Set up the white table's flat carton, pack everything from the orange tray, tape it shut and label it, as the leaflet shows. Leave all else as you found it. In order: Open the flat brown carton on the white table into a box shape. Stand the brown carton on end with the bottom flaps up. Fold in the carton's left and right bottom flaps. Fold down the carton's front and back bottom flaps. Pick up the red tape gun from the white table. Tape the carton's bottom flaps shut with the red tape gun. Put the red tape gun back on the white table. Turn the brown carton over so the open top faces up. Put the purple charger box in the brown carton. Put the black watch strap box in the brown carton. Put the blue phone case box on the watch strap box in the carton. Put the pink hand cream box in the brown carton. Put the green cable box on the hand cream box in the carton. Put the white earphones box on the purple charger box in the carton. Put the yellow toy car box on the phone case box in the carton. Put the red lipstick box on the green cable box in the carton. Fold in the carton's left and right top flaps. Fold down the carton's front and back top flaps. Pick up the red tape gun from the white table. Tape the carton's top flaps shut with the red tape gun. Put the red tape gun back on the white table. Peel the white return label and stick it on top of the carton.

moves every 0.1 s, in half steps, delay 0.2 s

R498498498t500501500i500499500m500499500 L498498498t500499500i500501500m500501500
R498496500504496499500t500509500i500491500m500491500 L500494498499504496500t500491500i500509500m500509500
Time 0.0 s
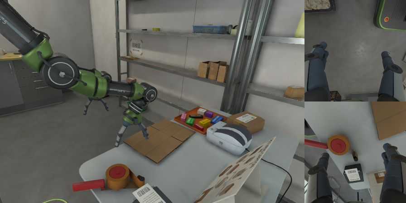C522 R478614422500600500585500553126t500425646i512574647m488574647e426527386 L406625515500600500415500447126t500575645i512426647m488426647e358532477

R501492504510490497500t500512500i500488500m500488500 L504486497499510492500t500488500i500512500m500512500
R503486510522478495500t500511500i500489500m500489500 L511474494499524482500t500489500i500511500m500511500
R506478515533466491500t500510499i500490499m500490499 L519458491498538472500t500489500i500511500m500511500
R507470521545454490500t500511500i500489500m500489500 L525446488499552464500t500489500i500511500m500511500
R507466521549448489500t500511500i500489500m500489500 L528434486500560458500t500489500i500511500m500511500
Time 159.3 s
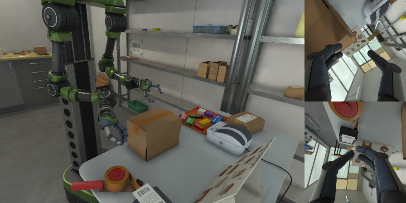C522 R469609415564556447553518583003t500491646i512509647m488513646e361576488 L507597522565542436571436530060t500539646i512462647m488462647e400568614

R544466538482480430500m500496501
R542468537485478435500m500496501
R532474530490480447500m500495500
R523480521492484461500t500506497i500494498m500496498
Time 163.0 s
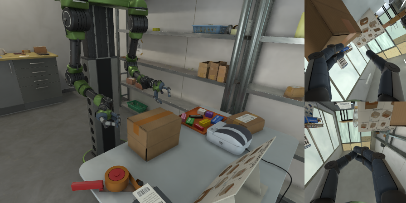C522 R460603434571500430570502571000t500496644i512504646m488506646e368576537 L523597515535537414581442508051t500535646i512466647m488466647e446569634

R587582490502454500500t500501500i500498499 L604514504466490531500t500494500i500505500m500506500
R581578491502458500500 L598530494462488532500t500494500i500505500m500506500
R564562493502466500500 L586554480457488536500t500494500i500506500m500506500
R546544496502476500500 L571576462451486539500t500494500i500506500m500506500
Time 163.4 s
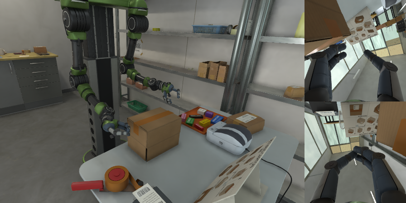C522 R474615433586499449551501586000t500496644i512504646m488506646e378579530 L539598515534526410588458521038t500528646i512472647m488473647e444574620

R526524498 L553596446449486540500t500494500i500506500m500506500
L536606438449486538500t500494500i500506500m500506500
L523594446458488532500t500494500i500506500m500506500
R498500502 L513572460469492523500t500494500i500506500m500506500
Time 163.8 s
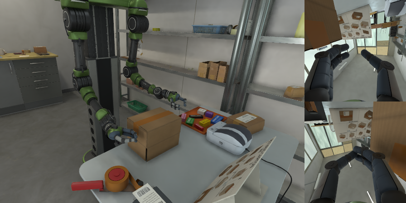C522 R480621432591499458542500591000t500496644i512504646m488506646e384580526 L550611507536509407592485535024t500521646i512479647m488480647e455578610

L507542477t500494500i500506500m500506500
R496498503500498500500 L503520490493498507500t500494500i500506500m500506500
R498498502 Lt500494500i500506500m500507500
Ri500499500 Lt500494500i500506500m500507500
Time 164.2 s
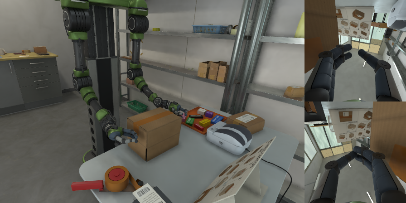C522 R480621432591500458542500591000t500496644i512504646m488506646e383580526 L551620502539500408592499539011t500514646i512485647m488487647e463580603

R500498502500500500500 L498500500t500494500i500506500m500507500
Lt500495499i500506499m500505499
Lt500498499i500502499m500502499
Lt500491496i500507497m500508497
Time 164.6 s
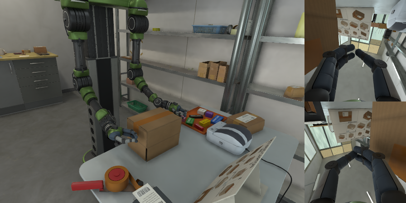C522 R480621432591500458542500591000t500496644i512504647m488506646e383580526 L551621502539500408592500539000t500507646i512492647m488494647e463580603

Lt500482490i500514493m500515492
Lt500473483i500521489m500523488
L500498502t500480487i500516492m500518490
Lt500487493i500510495m500512494
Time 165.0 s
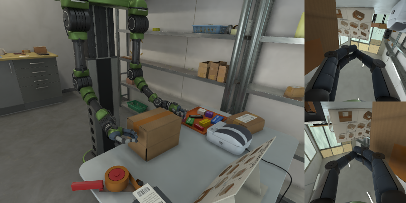C522 R480621432591500458542500591000t500496644i512504647m488506646e383580526 L551621502539500408592500539000t500501643i512497645m488498645e463580603

R498498502 Lt500495497i500504498m500506497
Lt500501500i500499500m500501499
Lt500504501i500497501m500499500
Lm500499500
hold
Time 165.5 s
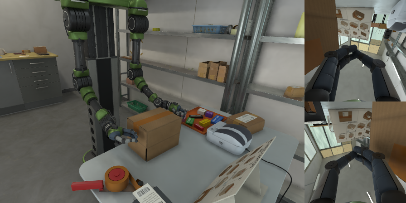C522 R480621432591500458542500591000t500496644i512504647m488506646e383580526 L552621502539500408592500539000t500503643i512495645m488497646e463580603

Lm500499500
R498500502 L498500500
R501504504 L493504497
R503510510 L485510492
R508516515i500498499 L476516487t500502500
R511522521 L467522480i500500501
R516524526 L462524475
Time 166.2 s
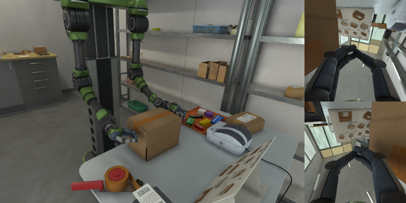C522 R480621433591500458542500591000t500496644i512504647m488506646e383580526 L551621501539500408592500539000t500503643i512494645m488497646e463580603

R520520529 L460520471i500501500
R522512529 L464514473
R519506524 L473506480
L484502488
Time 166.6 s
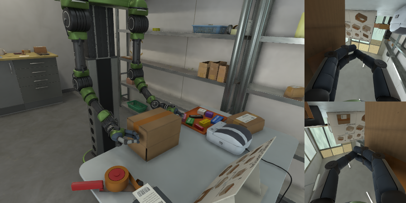C522 R483625437591500458542500591000t500496644i512504646m488506646e384580524 L545625497540500408592500539000t500505643i512494646m488497646e465580602

hold
Li500499500
L495498497500498500500
Lm500498501
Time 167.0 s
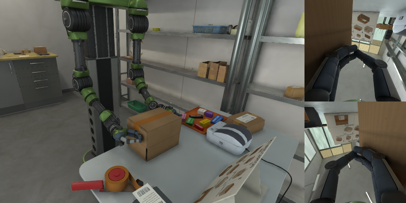C522 R485626439591500459541500591000t500496644i512504646m488503645e384580524 L543626496539500408592500539000t500505643i512497645m488497645e465580602

hold
Rt500501499
hold
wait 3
Lm500499500
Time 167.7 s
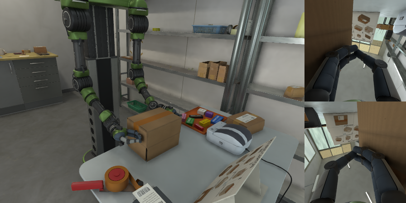C522 R485626439591500459541499591000t500495644i512503646m488503645e384580524 L543626495539501408592500539000t500506643i512497645m488497646e465580602

R503494504 L495494497
R503488504 L495488497
R503480504503502504500 L497480496500498502500
R503474504507502509500m500503501 L497472496507498507500
R503470506512502514500 L498470498512496514500
R503472506517502520500 L496470499519496520500
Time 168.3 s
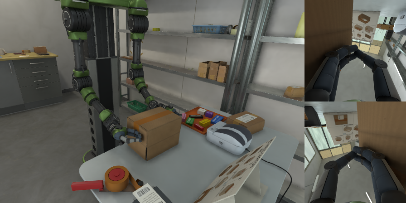C522 R485624439591502459541499591000t500495644i512503646m488503645e383580525 L543624495539502408592500539000t500506643i512497645m488498646e464580603

R503474506521502521500m500503500 L496474499521498521500
R503478508521502521500 L493476497521498521500t500499500
R503482508521500521500 L494480499521500521500
R503484508521500523500 L496482499521500523500
